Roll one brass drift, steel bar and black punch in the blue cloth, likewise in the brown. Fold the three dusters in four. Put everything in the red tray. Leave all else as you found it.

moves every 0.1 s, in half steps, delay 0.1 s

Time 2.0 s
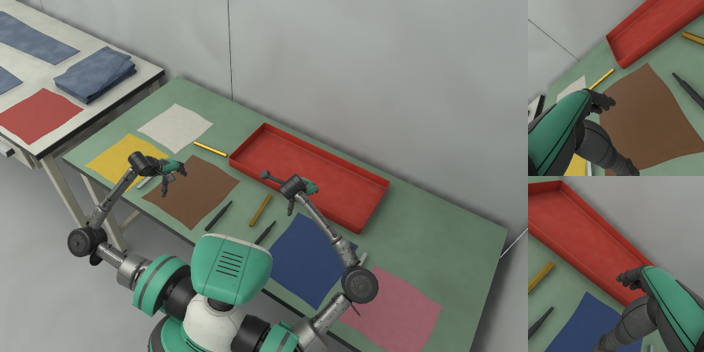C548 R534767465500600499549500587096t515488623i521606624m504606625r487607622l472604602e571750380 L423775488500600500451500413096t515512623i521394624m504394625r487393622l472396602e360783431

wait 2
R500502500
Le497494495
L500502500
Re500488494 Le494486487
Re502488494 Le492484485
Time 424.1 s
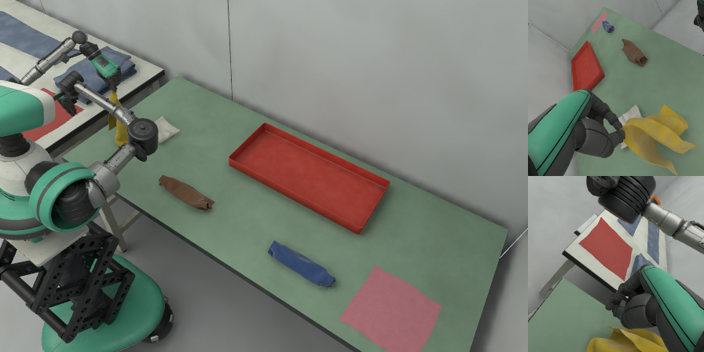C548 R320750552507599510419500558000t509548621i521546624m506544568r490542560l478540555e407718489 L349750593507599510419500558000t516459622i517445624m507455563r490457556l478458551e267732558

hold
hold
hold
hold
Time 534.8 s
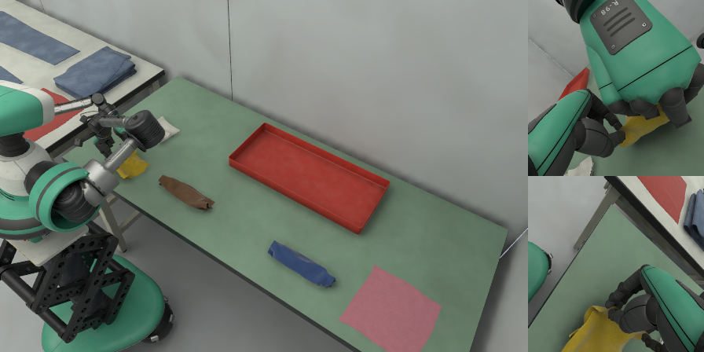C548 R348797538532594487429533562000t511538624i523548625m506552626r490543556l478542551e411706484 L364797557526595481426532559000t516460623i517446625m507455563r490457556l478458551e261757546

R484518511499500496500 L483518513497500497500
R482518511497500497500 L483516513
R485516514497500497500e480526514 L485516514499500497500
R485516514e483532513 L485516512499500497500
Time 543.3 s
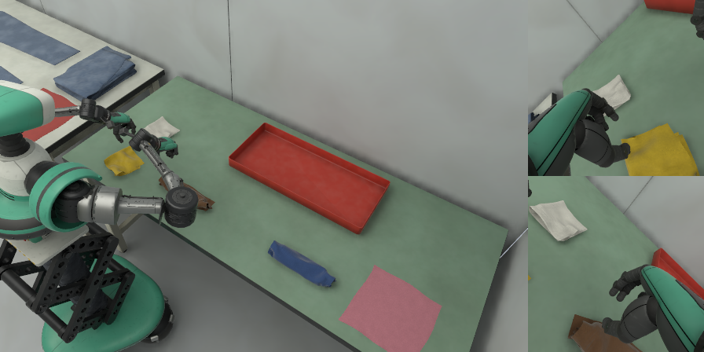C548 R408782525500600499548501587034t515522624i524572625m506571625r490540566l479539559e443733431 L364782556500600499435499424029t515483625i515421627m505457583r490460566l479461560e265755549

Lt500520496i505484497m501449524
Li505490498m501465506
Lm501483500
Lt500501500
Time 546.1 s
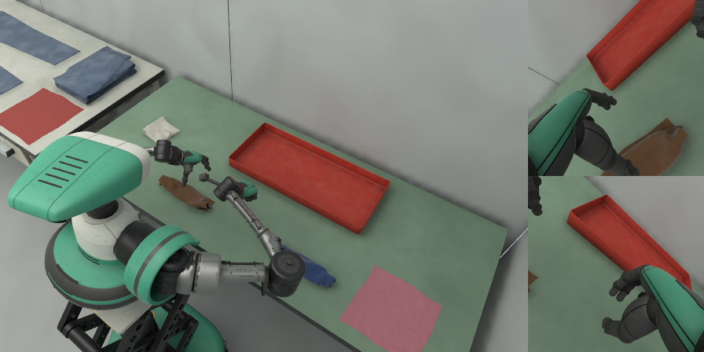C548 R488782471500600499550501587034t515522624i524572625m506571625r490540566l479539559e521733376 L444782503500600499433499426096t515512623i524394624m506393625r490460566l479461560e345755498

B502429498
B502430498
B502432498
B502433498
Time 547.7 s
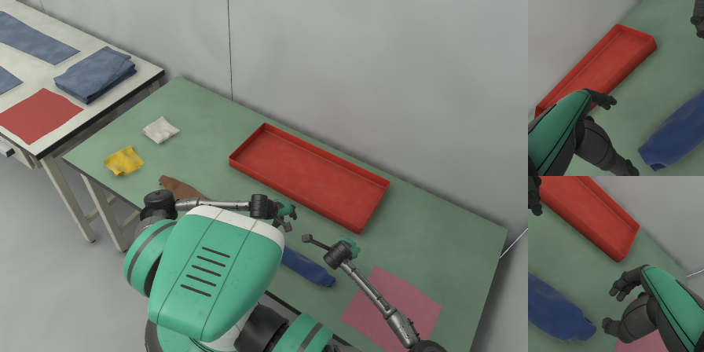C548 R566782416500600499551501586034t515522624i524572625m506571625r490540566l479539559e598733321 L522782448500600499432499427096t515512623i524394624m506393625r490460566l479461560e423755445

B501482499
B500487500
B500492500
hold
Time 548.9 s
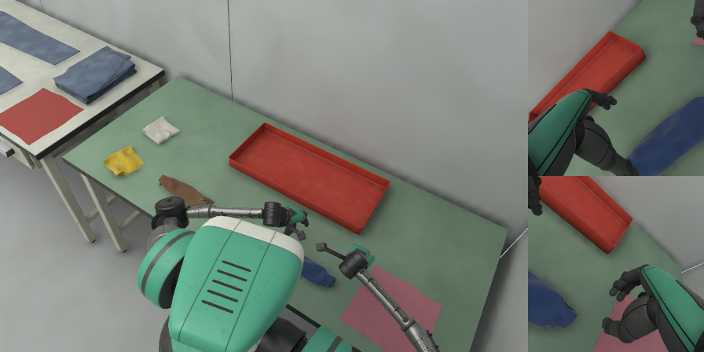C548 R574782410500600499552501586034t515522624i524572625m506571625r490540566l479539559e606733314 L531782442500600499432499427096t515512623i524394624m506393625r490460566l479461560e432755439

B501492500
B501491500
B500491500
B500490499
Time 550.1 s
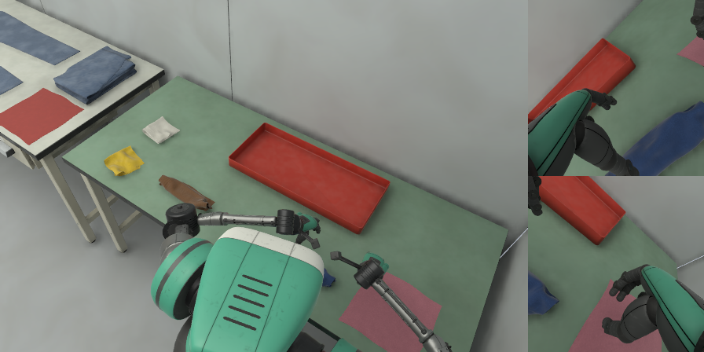C548 R584782403500600499552501586034t515522624i524572625m506571625r490540566l479539559e616733307 L541782435500600499432499427096t515512623i524394624m506393625r490460566l479461560e442755432

B500489499
B500489500
B500489500
B500490500
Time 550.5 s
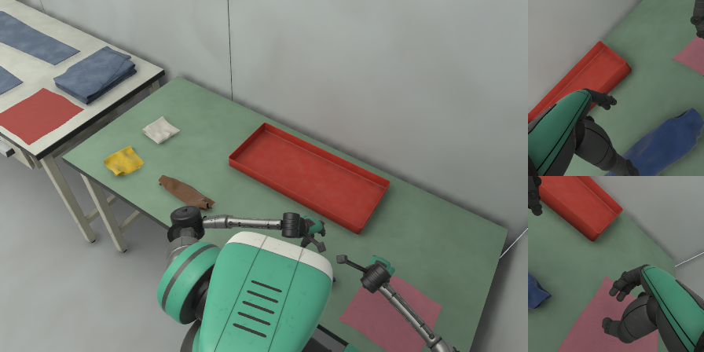C548 R588782400500600499552501586034t515522624i524572625m506571625r490540566l479539559e620733305 L545782433500600499432499427096t515512623i524394624m506393625r490460566l479461560e446755430

B501490499
B501491500
B500492500
B500493500
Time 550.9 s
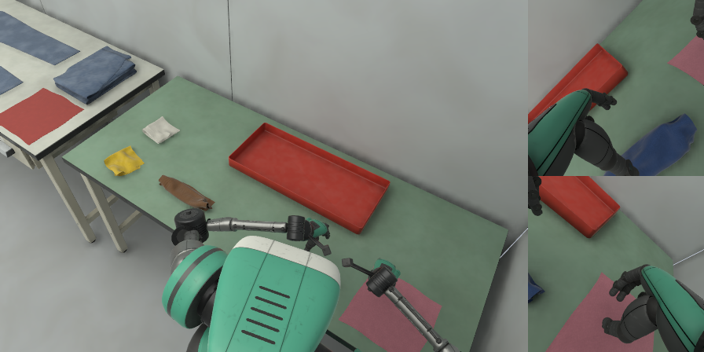C548 R592782398500600499552501585034t515522624i524572625m506571625r490540566l479539559e623733302 L548782430500600499432499427096t515512623i524394624m506393625r490460566l479461560e450755428

B500493500
B500494500
B500495500
B500496500
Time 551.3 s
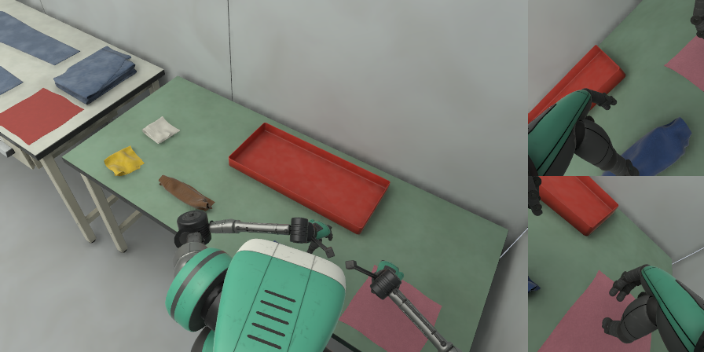C548 R594782396500600499552501586034t515522624i524572625m506571625r490540566l479539559e625733301 L550782429500600499432499427096t515512623i524394624m506393625r490460566l479461560e452755426

B500497500
B500498500
hold
hold
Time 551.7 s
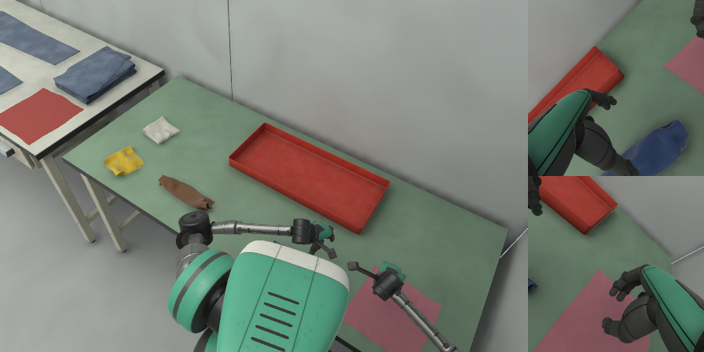C548 R595782395500600499552501586034t515522624i524572625m506571625r490540566l479539559e626733300 L552782428500600499432499427096t515512623i524394624m506393625r490460566l479461560e453755425

hold
hold
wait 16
Re494524498
Re489548496
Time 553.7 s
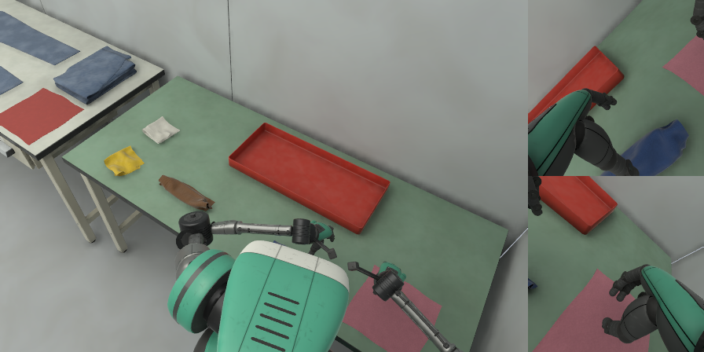C548 R595782395500600499552501586034t515522624i524572625m506571625r490540566l479539559e626733300 L552782428500600499432499427096t515512623i524394624m506393625r490460566l479461560e453755425

Re482564496
Re478568497
Re472572497
Re466574499
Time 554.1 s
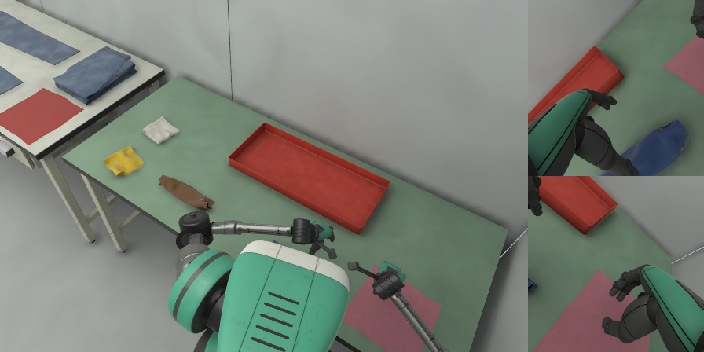C548 R595782395499600499552501586034t515522624i524572625m506571625r490540566l479539559e623744299 L552782428500600499432499427096t515512623i524394624m506393625r490460566l479461560e453755425

Re460574501
Re454576504
R501500498e447574507
R501502498e440576509
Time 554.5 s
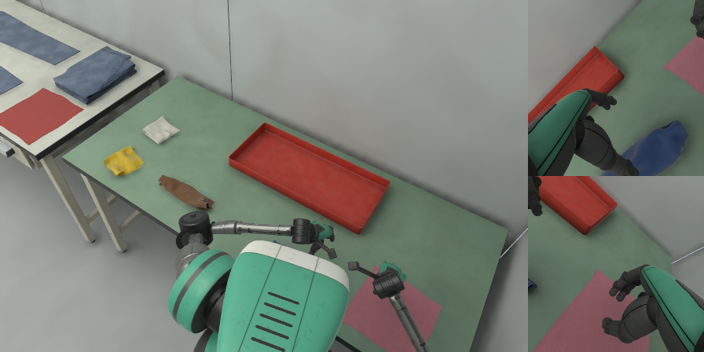C548 R595782395499600500552501586034t515522624i524572625m506571625r490540566l479539559e615759299 L552782428500600499432499427096t515512623i524394624m506393625r490460566l479461560e453754425

Re432572513
Re427568517
R500500500e419564521
Re414558524
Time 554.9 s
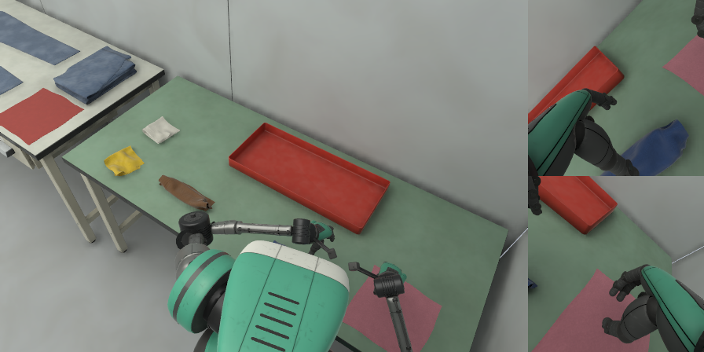C548 R595782395499600500552501586034t515522624i524572625m506571625r490540566l479539559e602774301 L552782428500600499432499427096t515512623i524394624m506393625r490460566l479461560e453755425

Re409552526
R500502500e427536524
Re460518512
R500500500499500497500
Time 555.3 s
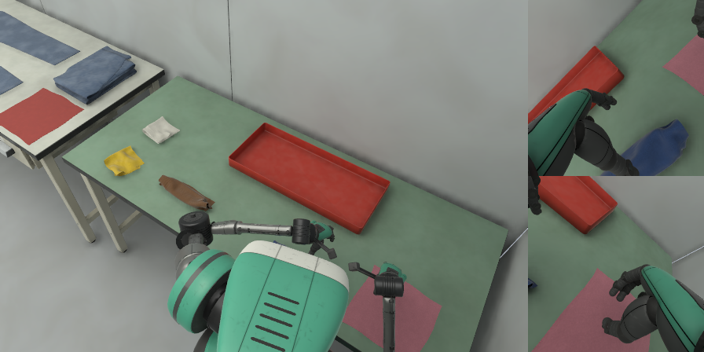C548 R595783395499600500552501586034t515522624i524572625m506571625r490540566l479539559e585785306 L551782428500600499432499427096t515512623i524394624m506393625r490460566l479461560e453755425

hold
hold
hold
hold
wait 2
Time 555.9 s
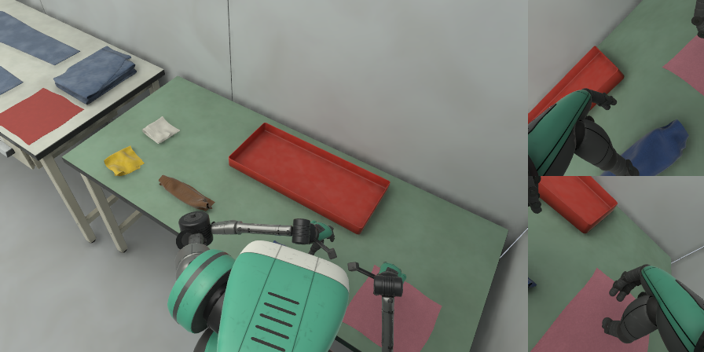C548 R595782395500600499552501586034t515522624i524572625m506571625r490540566l479539559e584785307 L552782428500600499432499427096t515512623i524394624m506393625r490460566l479461560e453755425

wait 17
R506500496 L506500496t500493501i500505501m500502500
R512502489 L513502492t500488501i500511501m500508500
R520506484 L522504484t500485501i500514501m500512500
R526506479 L528506480t500487500i500512500m500512500
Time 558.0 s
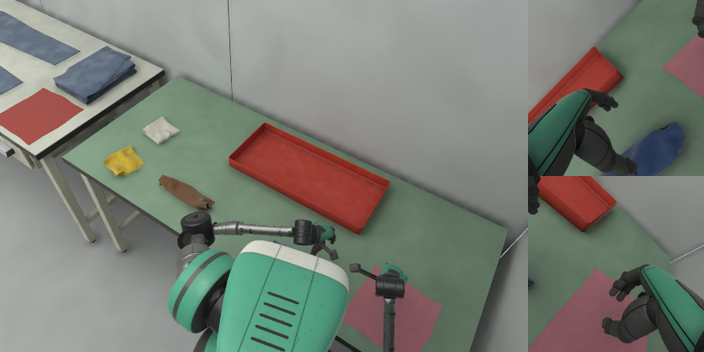C548 R596783394500600499552501586034t515522624i524572625m506571625r490540566l479539559e584785306 L553783427500600499432499427086t515502624i524403626m506399625r490460566l479461560e454755425

R530506479500502500500 L532506479t500488500i500511500m500512500
R531506477 L532504479t500486500i500511500m500512500
R530508479 L533504477t500485500i500512500m500512500
R529508478 L531506477t500490500i500512500m500512500
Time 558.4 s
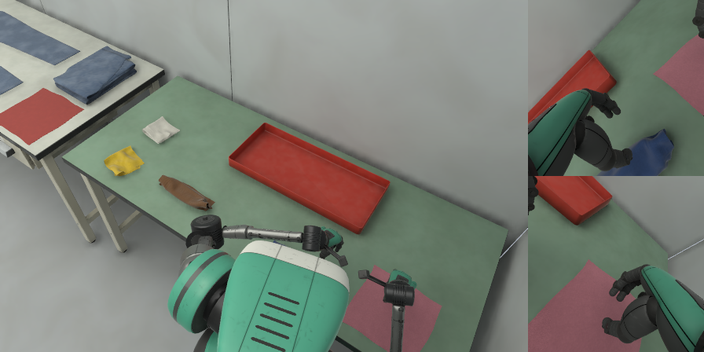C548 R602784390500600499552501585034t515522624i524572625m506571625r490540566l479539559e585785301 L560784422500600499432499427054t515485624i524418626m506415625r490460566l479461560e461758424

R529508478499502502500 L530506479t500498500i500505500m500512500
R531506477 L532506479t500498500i500504500m500505500
R531508477 L532506479t500501500m500500499
R529508478 L530506479t501493499i499506499m500502499r500500499l500500499
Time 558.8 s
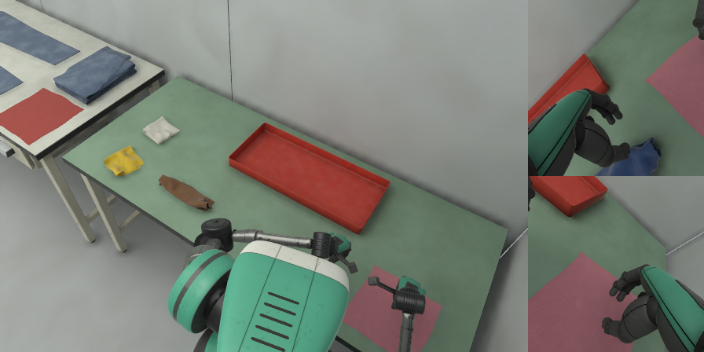C548 R609786385499600499553501585034t515522624i524572625m506571625r490540566l479539559e586785296 L566785418500600499432499427037t515479624i524427626m506427625r490460566l479461560e469760423

R523506482 L525504483500502500500t500499500i500501500m500502500r500500501l501500500
R517502487 L517502487t500495499i500503499m500503500r500499500l500500499
R508502494 L509502492t500502500i500498500r500500501l500500501
hold
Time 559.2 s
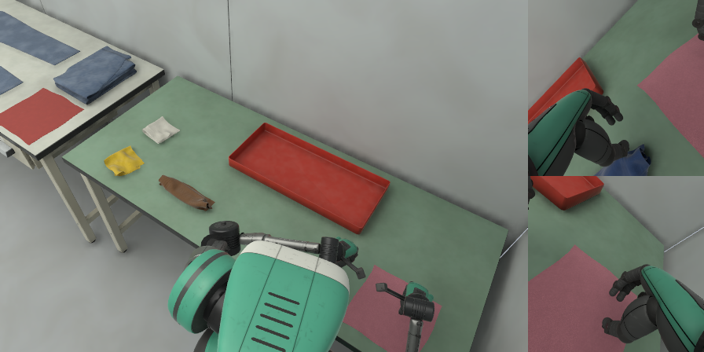C548 R613787382499600499553501585034t515522624i524572625m506571625r490540566l479539559e587785292 L571786415499600499431499428030t515475624i524431625m506429625r490460566l479461559e475761422

R500500500 Lm500500501
hold
L500500500l500500499
R503500497 L505502497
R509504492 L511504493
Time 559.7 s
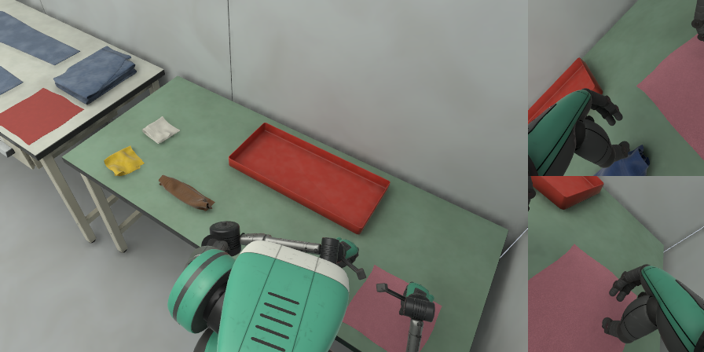C548 R613787382499600499553501585034t515522624i524572625m506571625r490540566l479539559e587785292 L571786415499600499431499428034t515478624i523429625m506429626r490460566l478461560e475761422

R517508487 L517508487
R523512482 L523512482
R525512481 L527514482e528502493
R526512479 L527514482e528500493
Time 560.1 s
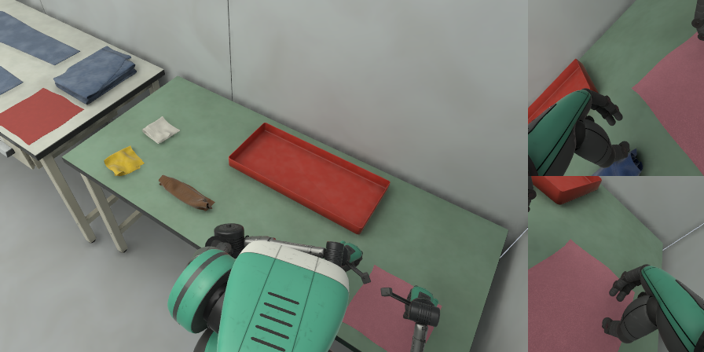C548 R617789379499600499553501585034t515522624i524572625m506571625r490540566l479539559e587784289 L575788412499600499431499428034t515478624i523429625m506429626r490460566l478461559e479762420

R528512480 L527514482
R525512481 L528514480
R525512481 L527514482
R525512481 L527514482
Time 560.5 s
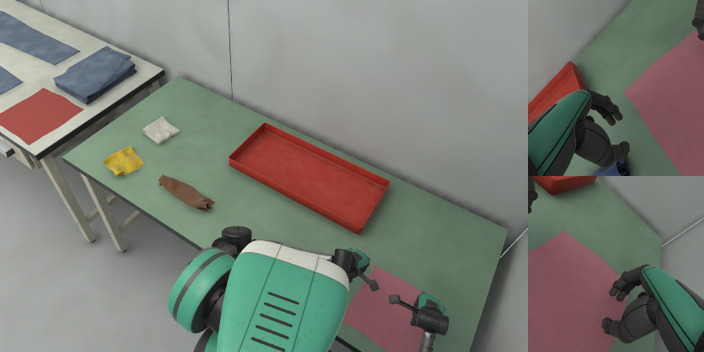C548 R622792375499600499553501585034t515522624i524572625m506571625r490540566l479539559e586784285 L581791408499600499431499428034t515478624i523429625m506429626r490460566l478461559e484763418

R526514479 L527514482
R526512479 L527514482
R525512481 L528514480
R525512481 L525512481
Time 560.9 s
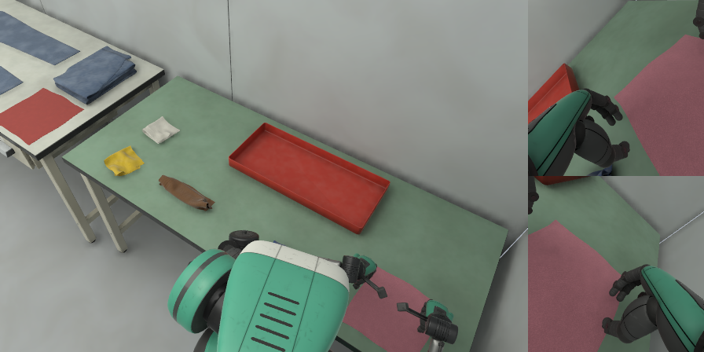C548 R627795371499600499553501585034t515522624i524572625m506571625r490540566l479539559e586783281 L586795404499600499431499428034t515478624i523429625m506429626r490460566l478461559e489764416

R520510486 L520512486
R514506490 L514508490
R506502496 L508504494
hold
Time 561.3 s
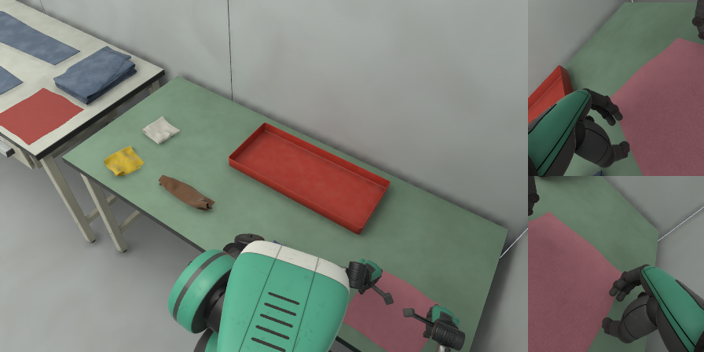C548 R631797368499600499553501585034t515522624i524572625m506571625r490540566l479539559e586783279 L590797402499600500431499428034t515478624i523429625m506429626r490460566l478461559e494765413

hold
hold
R500504500 L500502500
R500508500 L500508500
R500514500 L500514500
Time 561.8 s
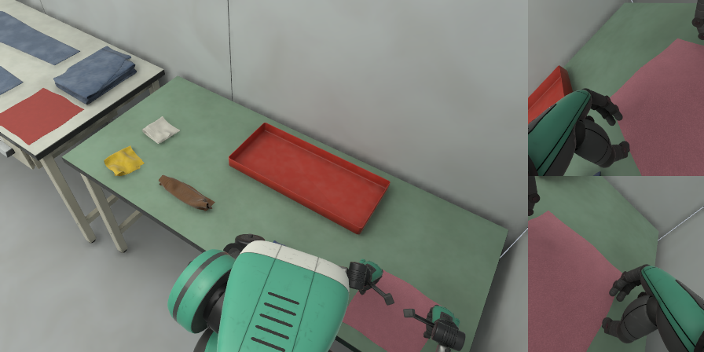C548 R631797368499600499553501585034t515522624i524572625m506571625r490540566l479539559e586783279 L590797402499600500431499428034t515478624i523429625m506429626r490460566l478461559e494765413

R500518500 L499518502
R500522500 L500520500
R502522501 L500522500
R502520501 L500522500e498502499
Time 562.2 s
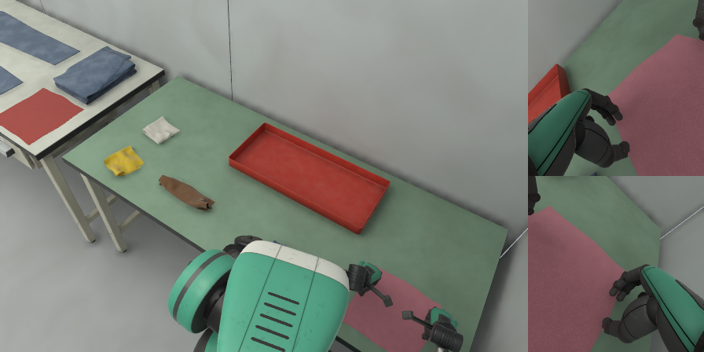C548 R631801368499600499553501585034t515522624i524572625m506571625r490540566l479539559e585783278 L590801402499600500431499428034t515478624i523429625m506429626r490460566l478461559e493766412

R500520500 L500522500e497500501
R500522500 L502520501
R499522502 L500520500
R500520500 L500520500
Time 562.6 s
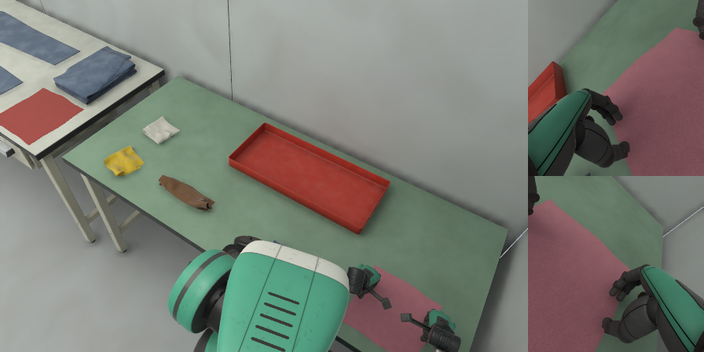C548 R632805368499600499553501585034t515522624i524572625m506571625r490540566l479539559e583784277 L591805402499600500431499428034t515478624i523429625m506429626r490460566l478461559e493766412

R500520500 L500520500
R502516501 L502516501
R500512500 L503512499
R500506500 Lm500499500
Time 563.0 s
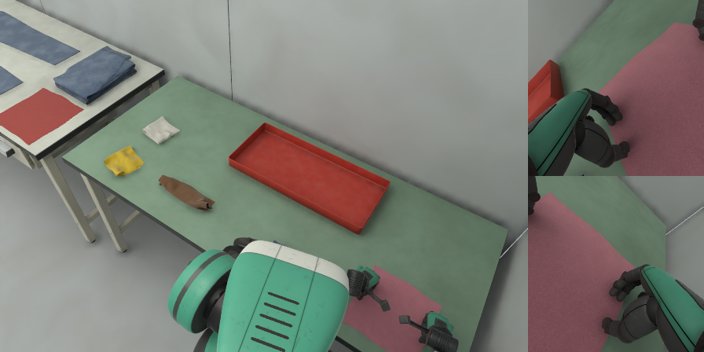C548 R632809368499600499553501585034t515522624i524572625m506571625r490540566l479539559e582784277 L591809402500600500431500428033t515478624i523429625m506430625r490460566l478461559e492767411

L498508499
R502506501500500500500 Lm500498500
Lt500500501
Li501500501
Rt500503500i500498500m500498500 Lt500499501i501502501m500501501
Rt500505500i500496500m500496500 Lt500495500i500505500m500504501
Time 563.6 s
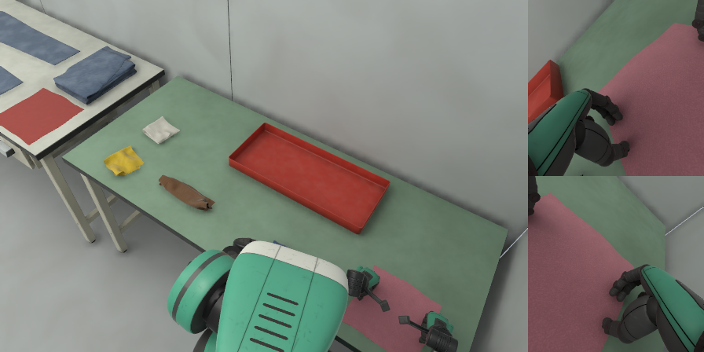C548 R632809368499600499553501585034t515522624i524571625m506571625r490540566l479539559e582784277 L591809402500600500431500428033t515477625i524429626m506429625r490460566l478461559e492767411

Rm500496500 Lt500494500i500506500
Rt500505500i500496500m500496500 Lt500494500i500506500m500505500
R500506500503500499500t500504500i500496500m500496500 Lt500495500i500506500m500505500
Rt500504500i500496500m500496500 L500508500499498502500t500495500i500506500m500505500
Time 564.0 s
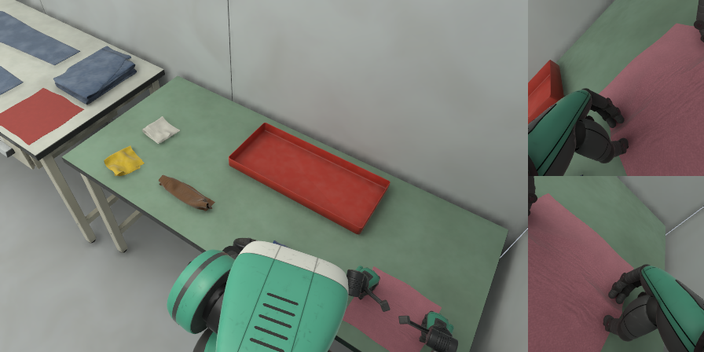C548 R632809368499600499553501585025t515526624i524566625m506566625r490540566l479539559e582784277 L591809402500600500431500428022t515472625i524436626m506434625r490460566l478461559e492767411

Rt500504500i500496500m500496500 Lt500494500i500506500m500505500
Rt501504500i500496500m500496500 Lt500494500i500506500m500505500
Rt501504500i500496500m500496500 Lt501494500i500506500m500505500
Rt501504500i500496500m500496500 Lt501494500i500507500m500505500
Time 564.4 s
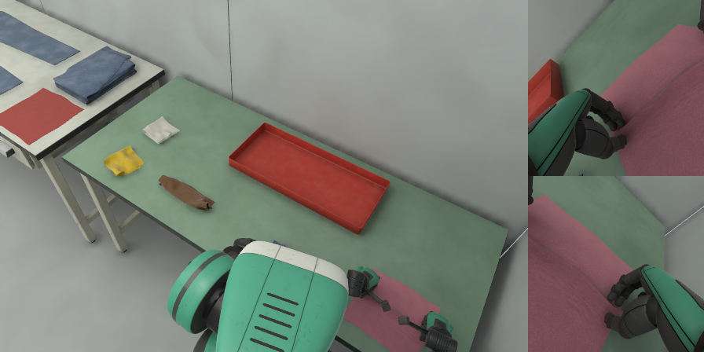C548 R631809368500600500553500585015t514530624i524561625m506561625r490540566l479539559e581784276 L591809402500600500431499427009t514465625i524443626m506441625r490460566l478461559e493767411

Rt500504500i500496500m500496500 Lt501494499i500507499m500505500
Rt500504500i500496500m500496500 Lt500494499i500507498m500505500
Rt500504500i500495500m500496500 Lt500493499m500505500
Rt500504500i500495500m500495500 Lt500498500i499502500m500505500
